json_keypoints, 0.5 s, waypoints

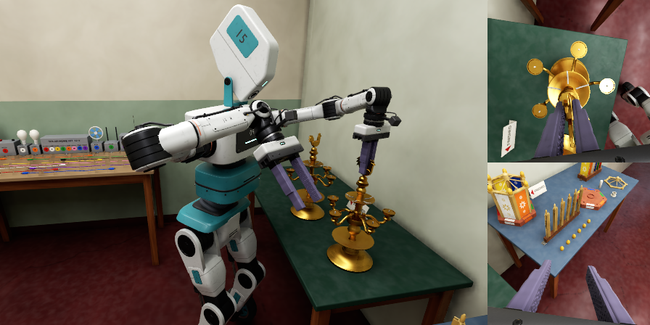R 475 -265 425, 69 -16 -71, -23 -97 0, 59. L 527 160 383, 0 0 -100, -47 -88 0, 13. Base. Camera 681 -860 741, -52 78 -34, 83 56 2
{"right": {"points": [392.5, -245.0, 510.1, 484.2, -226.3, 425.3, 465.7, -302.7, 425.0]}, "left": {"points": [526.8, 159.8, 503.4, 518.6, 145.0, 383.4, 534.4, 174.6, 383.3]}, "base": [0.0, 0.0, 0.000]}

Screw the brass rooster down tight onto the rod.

{"right": {"points": [392.3, -244.7, 510.3, 483.9, -226.1, 425.5, 465.5, -302.4, 425.2]}, "left": {"points": [526.2, 160.5, 503.4, 505.7, 129.9, 383.4, 546.2, 191.3, 383.3]}}
